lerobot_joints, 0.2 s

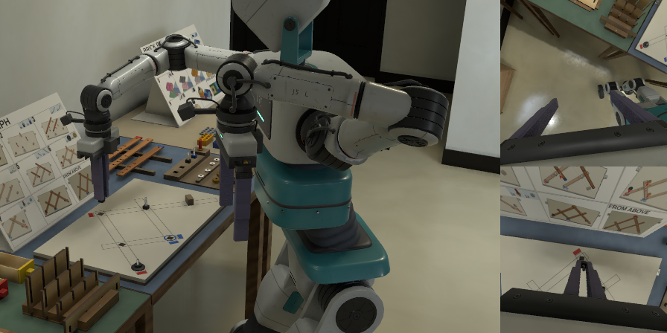R joints 93 45 -104 91 92 -79 79, 499 -253 75, -1 -1 -100, -55 -83 1, 13. L joints 24 120 -2 119 126 -96 24, 282 403 321, 0 0 -100, 0 -100 0, 128. Torso joints 341. Base. Camera 530 1625 942, -20 -90 -39, -98 20 4
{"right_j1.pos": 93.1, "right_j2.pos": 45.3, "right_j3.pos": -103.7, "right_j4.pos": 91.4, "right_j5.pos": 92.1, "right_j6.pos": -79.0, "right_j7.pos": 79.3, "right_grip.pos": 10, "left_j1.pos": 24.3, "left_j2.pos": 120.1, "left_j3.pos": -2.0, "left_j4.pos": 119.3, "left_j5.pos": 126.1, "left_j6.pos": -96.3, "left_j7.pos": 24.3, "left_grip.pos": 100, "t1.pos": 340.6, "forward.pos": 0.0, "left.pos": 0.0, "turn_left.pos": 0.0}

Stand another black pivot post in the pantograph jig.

{"right_j1.pos": 90.4, "right_j2.pos": 44.3, "right_j3.pos": -104.1, "right_j4.pos": 90.1, "right_j5.pos": 90.3, "right_j6.pos": -76.3, "right_j7.pos": 79.4, "right_grip.pos": 0, "left_j1.pos": 24.5, "left_j2.pos": 120.1, "left_j3.pos": -2.2, "left_j4.pos": 119.3, "left_j5.pos": 126.1, "left_j6.pos": -96.3, "left_j7.pos": 24.2, "left_grip.pos": 100, "t1.pos": 340.6, "forward.pos": -0.1, "left.pos": 0.0, "turn_left.pos": 0.0}
